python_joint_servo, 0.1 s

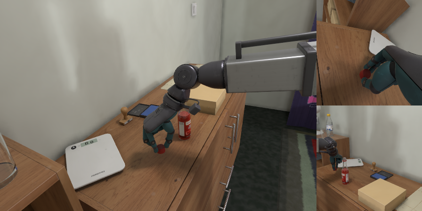R joints -53 83 131 21 -55 -41, 408 586 65, 0 -6 -100, 7 100 -6, 19, tips 15 29 122, 24 63 123, 6 63 123, -8 28 66, -17 31 57. Torso joints 646. Camera -62 679 457, 87 -18 -46, -25 -96 -9
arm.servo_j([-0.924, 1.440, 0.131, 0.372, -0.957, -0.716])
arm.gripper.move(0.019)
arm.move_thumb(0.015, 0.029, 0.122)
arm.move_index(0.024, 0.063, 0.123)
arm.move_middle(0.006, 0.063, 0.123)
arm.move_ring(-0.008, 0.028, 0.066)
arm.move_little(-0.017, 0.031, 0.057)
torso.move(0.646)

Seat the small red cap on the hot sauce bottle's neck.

arm.servo_j([-0.892, 1.520, 0.120, 0.377, -1.063, -0.760])
arm.gripper.move(0.004)
arm.move_thumb(0.018, 0.048, 0.115)
arm.move_index(0.022, 0.053, 0.121)
arm.move_middle(0.006, 0.054, 0.119)
arm.move_ring(-0.008, 0.028, 0.063)
arm.move_little(-0.016, 0.031, 0.057)
